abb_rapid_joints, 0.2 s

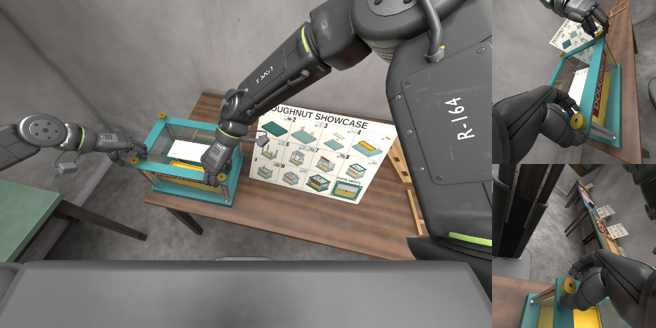R joints 119 -5 -142 97 6 41 64, 360 71 209, 0 2 -100, -75 66 1, 35, tips 13 15 105, 20 63 106, 5 63 105, -9 35 54, -18 33 48. L joints 63 88 -79 113 109 -46 -45, 417 333 206, 0 0 -100, -54 84 0, 35, tips 13 -16 104, 20 -63 106, 5 -63 106, -8 -34 55, -18 -33 50. Torso joints 792. Base. Head 0 58. Camera 122 2 667, 52 0 -85, 0 -100 0
T_ROB_R: MoveAbsJ [118.7,-4.5,-141.6,97.3,6.5,41.0,63.8], vmax, fine, tool0;
T_ROB_R: g_MoveTo 35.0;
T_ROB_R: Set_thumb [12.9,15.4,104.7];
T_ROB_R: Set_index [19.7,63.1,105.5];
T_ROB_R: Set_middle [5.3,63.1,105.2];
T_ROB_R: Set_ring [-8.7,34.6,54.3];
T_ROB_R: Set_little [-18.0,33.1,48.3];
T_ROB_L: MoveAbsJ [62.9,88.4,-78.9,113.4,108.6,-45.7,-44.7], vmax, fine, tool0;
T_ROB_L: g_MoveTo 34.8;
T_ROB_L: Set_thumb [13.2,-15.5,104.2];
T_ROB_L: Set_index [19.8,-63.2,105.7];
T_ROB_L: Set_middle [5.0,-62.6,105.6];
T_ROB_L: Set_ring [-8.1,-33.5,55.3];
T_ROB_L: Set_little [-17.5,-32.9,49.8];
Set_torso [791.8];
Set_base [0.0,0.0,0.0];
Set_head [0.0,58.3];

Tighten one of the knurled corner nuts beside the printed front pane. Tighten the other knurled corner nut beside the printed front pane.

T_ROB_R: MoveAbsJ [117.1,-4.8,-139.9,94.8,0.2,45.3,64.6], vmax, fine, tool0;
T_ROB_R: g_MoveTo 34.8;
T_ROB_R: Set_thumb [12.7,15.3,104.7];
T_ROB_R: Set_index [19.6,63.0,105.5];
T_ROB_R: Set_ring [-8.8,34.6,54.5];
T_ROB_R: Set_little [-18.0,33.1,49.3];
T_ROB_L: MoveAbsJ [62.9,88.5,-78.9,113.5,108.7,-45.6,-44.8], vmax, fine, tool0;
T_ROB_L: g_MoveTo 34.9;
T_ROB_L: Set_thumb [13.7,-15.0,103.9];
T_ROB_L: Set_index [19.7,-63.1,105.7];
T_ROB_L: Set_middle [5.0,-62.6,105.7];
T_ROB_L: Set_ring [-8.6,-33.4,54.7];
T_ROB_L: Set_little [-17.3,-32.8,49.8];
Set_base [0.1,-0.1,0.0];
